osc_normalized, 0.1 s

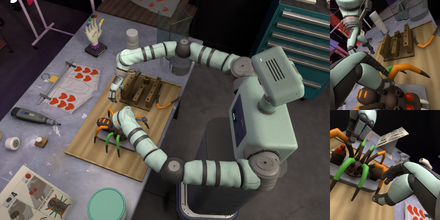R 610 -200 1128, -6 21 -98, 59 80 14, 35, tips 12 15 105, 20 64 105, 5 63 105. L 530 -78 1138, -15 -7 -99, -31 95 -2, 2, tips 13 -28 105, 13 -48 106, 6 -37 55. Base. Camera 401 546 2173, -2 -55 -83, -100 -3 5

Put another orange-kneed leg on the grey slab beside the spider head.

[0.000, 0.000, 0.000, 0.000, 0.000, 0.000, 0.12, 0.000, 0.000, 0.000, 0.000, 0.000, 0.000, 0.000, 0.000, 0.000, 0.000, 0.001, -0.007, 0.003, 0.010, 0.000, 1.00, 0.000, 0.000, 0.000, 0.000, 0.000, 0.000, 0.000, 0.000, 0.000, 0.000, 0.000, 0.000]
